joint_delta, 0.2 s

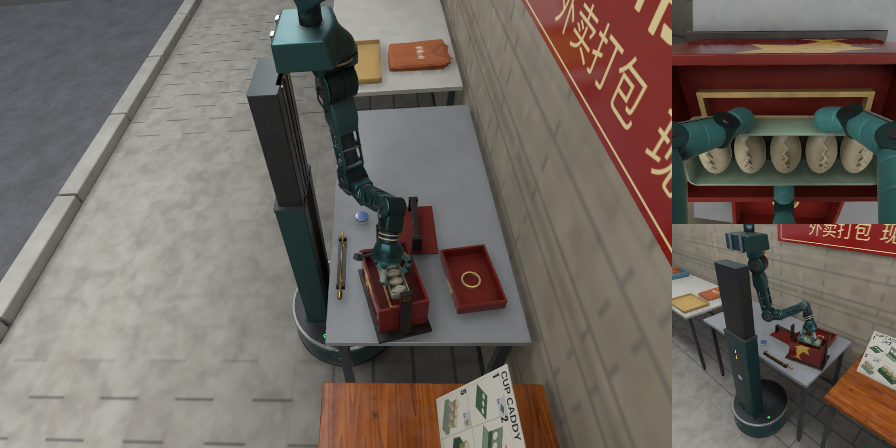R joints 60 3 114 -26 -87 -140, 216 -331 976, 2 0 -100, 28 96 1, 64, tips 0 -36 151, 31 18 151, -43 25 152. Torso joints 825. Base. Camera 199 -1104 2121, -11 65 -75, 99 5 -10

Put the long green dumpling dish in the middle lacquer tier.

R501491470500536518485t499509498i484502496m525485493 B500500500
